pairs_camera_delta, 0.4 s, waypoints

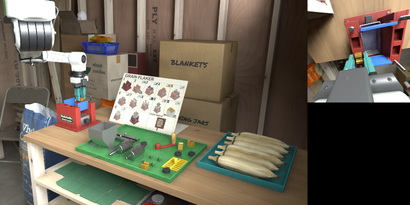R -421 -26 1574, -1 96 26, -53 22 -82, 30. Base. Camera 544, 2 -96 -27

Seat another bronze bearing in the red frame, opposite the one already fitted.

position x=+7 y=-26 z=-12 grip=+3 | base forward=+0 left=+0 turn_left=+0.0
